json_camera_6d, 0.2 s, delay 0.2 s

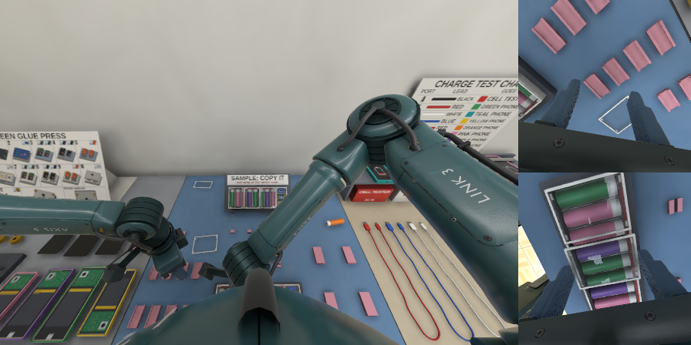R -22 307 416, -1 75 66, -1 -66 75, 77. L -211 238 449, 0 75 66, -62 -52 59, 57. Base. Head 0 41. Camera 562, 0 -75 -66
{"right": {"position": [-0.022, 0.307, 0.416], "rotation": [-1.000, -0.001, -0.009, -0.006, -0.663, 0.748], "gripper": 0.077}, "left": {"position": [-0.211, 0.238, 0.449], "rotation": [-0.788, 0.408, -0.460, -0.615, -0.524, 0.589], "gripper": 0.057}, "base": [0.000, 0.000, 0.000], "head": [0.000, 0.721]}

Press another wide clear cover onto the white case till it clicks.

{"right": {"position": [-0.022, 0.309, 0.419], "rotation": [-1.000, -0.005, -0.007, -0.002, -0.663, 0.749], "gripper": 0.075}, "left": {"position": [-0.211, 0.237, 0.449], "rotation": [-0.788, 0.409, -0.460, -0.615, -0.524, 0.589], "gripper": 0.057}, "base": [0.000, 0.000, 0.000], "head": [-0.002, 0.720]}
